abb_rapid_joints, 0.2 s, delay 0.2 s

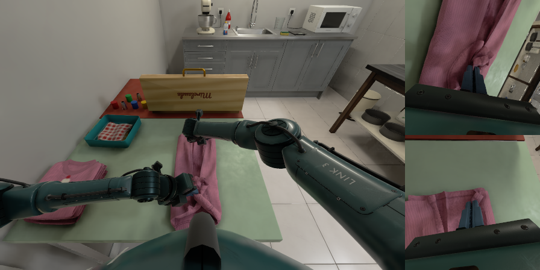R joints 76 -10 -115 39 -124 61 -115, 652 -16 823, 57 -25 -78, 0 -95 30, 2. L joints 50 43 -86 123 35 -54 104, 371 30 840, 33 -49 -80, 19 -80 57, 3. Torso joints 415. Base. Head 0 43. Camera 112 0 1348, 73 0 -68, 0 -100 0
T_ROB_R: MoveAbsJ [76.3,-9.5,-115.3,39.4,-123.9,60.6,-114.9], vmax, fine, tool0;
T_ROB_R: g_MoveTo 2.3;
T_ROB_L: MoveAbsJ [50.4,42.8,-86.0,123.2,35.4,-54.0,104.2], vmax, fine, tool0;
T_ROB_L: g_MoveTo 3.1;
Set_torso [414.6];
Set_base [0.0,0.0,0.0];
Set_head [-0.1,43.1];

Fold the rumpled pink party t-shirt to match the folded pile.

T_ROB_R: MoveAbsJ [76.5,-8.5,-115.4,41.9,-125.4,58.8,-111.6], vmax, fine, tool0;
T_ROB_R: g_MoveTo 12.4;
T_ROB_L: MoveAbsJ [49.8,44.1,-86.1,123.9,35.0,-53.3,104.0], vmax, fine, tool0;
T_ROB_L: g_MoveTo 13.1;
